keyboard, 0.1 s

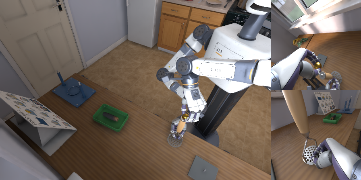R 246 840 413, -13 73 -67, -98 0 19, 0, tips 19 36 122, 17 55 122, 7 43 73, -10 41 64, -21 39 58. L 221 554 370, -1 100 0, -32 0 95, 17, tips 16 -29 124, 24 -62 125, 6 -61 125, -10 -43 56, -22 -42 51. Base. Camera 854, 0 73 69, 100 0 0

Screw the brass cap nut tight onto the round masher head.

R> z9 L> d4 f2 w9 q2 x15
